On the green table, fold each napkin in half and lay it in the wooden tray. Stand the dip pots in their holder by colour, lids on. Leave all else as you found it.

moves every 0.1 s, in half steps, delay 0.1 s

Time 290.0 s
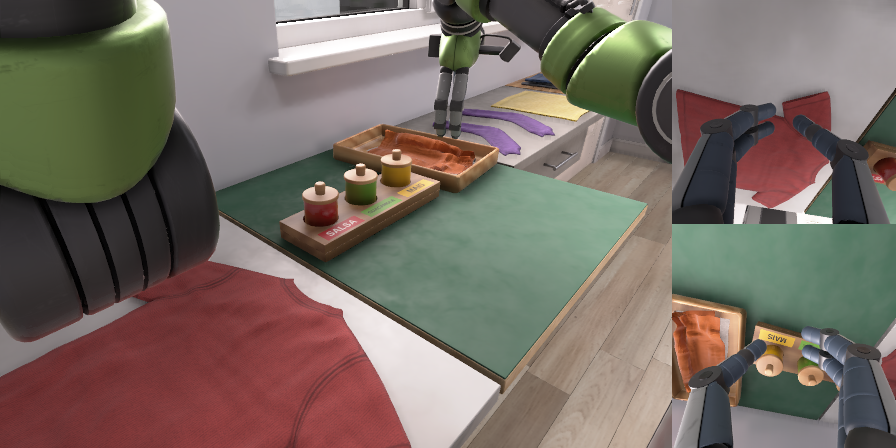C530 R546553423500600500461500408039t500472645i512527646m488527646e576522332 L420562372500600500555500583019t500519645i512483646m488483647e468522295

hold
hold
hold
hold
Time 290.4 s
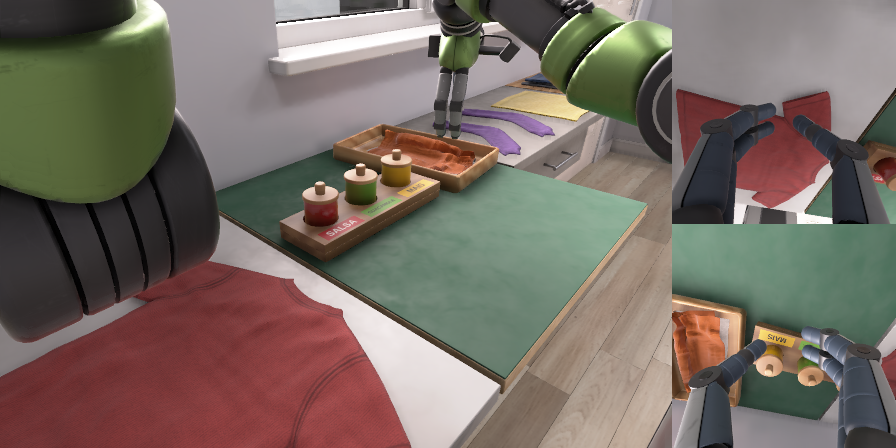C530 R545553423500600500461500408039t500472645i512527646m488527646e576522332 L420562372500600500555500583019t500519645i512483646m488483647e468523295

done
